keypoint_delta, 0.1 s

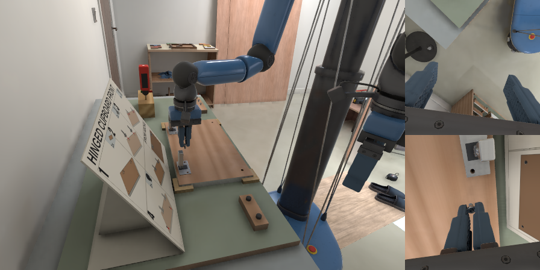R -42 398 650, 0 100 1, -96 0 -27, 10. L 315 263 349, -4 100 0, 68 3 74, 94. Base. Camera 483, 2 49 87, 100 -4 0

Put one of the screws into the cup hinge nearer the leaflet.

R498512474491500495509499501 L500500500 B500500500
